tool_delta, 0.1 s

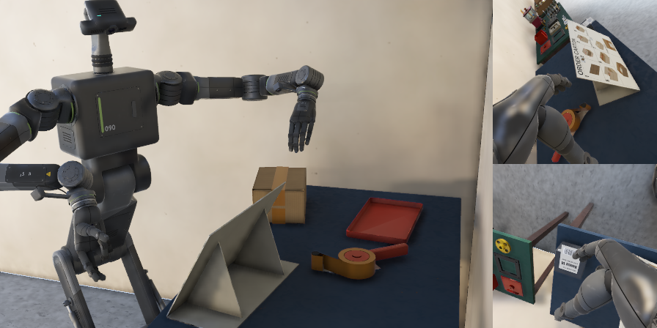R -350 581 1183, 61 24 -75, -26 96 9, 90, tips 15 -6 125, 24 97 127, 6 100 125, -10 40 66, -22 39 60. L 146 493 1757, -1 100 -3, 31 3 95, 96, tips 15 23 117, 21 -117 118, 4 -117 119, -12 -118 115, -28 -112 97. Base. Camera 1592, -1 30 95, 100 4 0

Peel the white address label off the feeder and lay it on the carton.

R492562524500501500483t500510500i500492499m500489500r500500501l500500500 L500500500t500500500m500500500l499498498 B500500500
